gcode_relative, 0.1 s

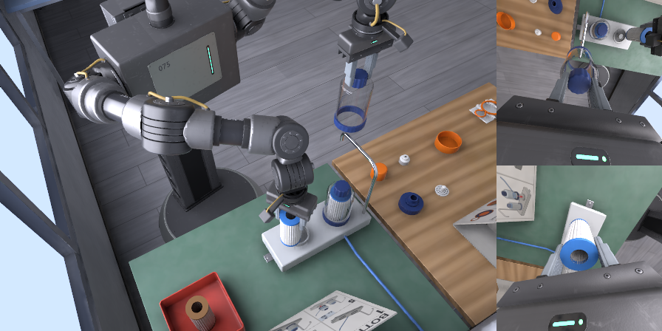R 608 -35 201, 0 0 -100, -93 -36 0, 55. L 541 228 469, 0 0 -100, -22 -98 0, 38. Camera 947 -356 1056, -51 32 -80, 62 78 -8

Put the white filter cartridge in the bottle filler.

T1 G91 G1 X-2.2 Y9.8 Z-5.6 A0.0 B0.0 C0.0 S45.5
T2 G91 G1 X0.0 Y0.0 Z0.0 A0.0 B0.0 C0.0 S0.1
